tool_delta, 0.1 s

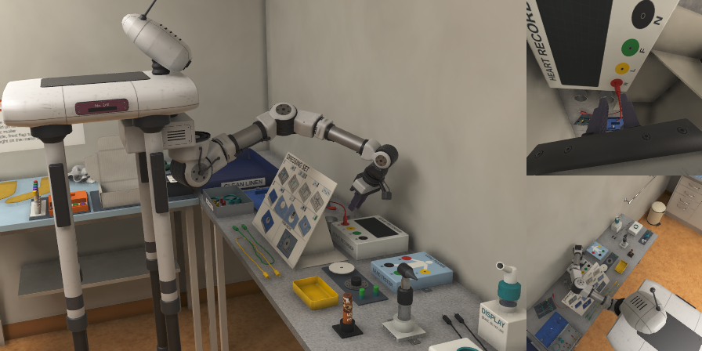R 287 703 1910, -36 86 37, -72 0 -69, 22. Base. Camera 836, -1 29 96, 100 3 0

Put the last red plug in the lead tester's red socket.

R483483497498519495500 B500500500
